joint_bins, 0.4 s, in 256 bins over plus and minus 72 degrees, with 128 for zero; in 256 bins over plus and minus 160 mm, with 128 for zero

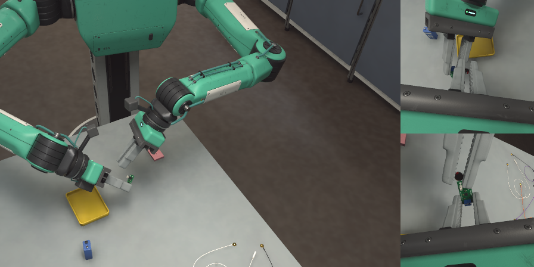R joints 80 49 -82 89 -60 49 -95, 689 -161 91, 21 77 -61, 79 24 57, 19. L joints 84 13 -77 83 88 -58 150, 653 -151 141, 17 -67 -72, -97 3 -25, 8. Torso joints 555. Camera 1401 -312 1030, -63 30 -71, 35 93 9

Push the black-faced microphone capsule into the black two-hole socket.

128 128 128 128 128 128 128 0 128 121 130 112 141 116 114 13 128
